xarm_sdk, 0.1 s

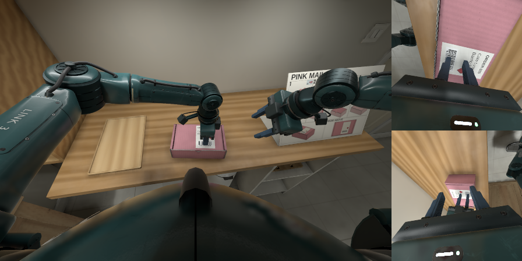R 419 -202 186, 33 35 -88, -94 1 -35, 60. L 449 -39 76, 5 0 -100, 100 -3 5, 28. Base. Head 0 50. Camera 105 1 533, 64 0 -76, 0 -100 0
right.set_servo_cartesian([418.7, -201.9, 186.4, -158.5, 19.2, -83.5])
right.set_gripper_position(465)
left.set_servo_cartesian([449.0, -38.7, 75.6, 177.3, -0.2, 88.6])
left.set_gripper_position(216)
base.move(0.0, 0.0, 0.0)
head.move(0.0, 49.9)

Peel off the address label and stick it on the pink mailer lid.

right.set_servo_cartesian([418.4, -202.2, 185.5, -158.6, 19.2, -83.6])
left.set_servo_cartesian([447.6, -38.7, 70.1, 175.8, -0.3, 88.6])
base.move(0.0, -0.1, 0.0)
head.move(0.1, 49.8)
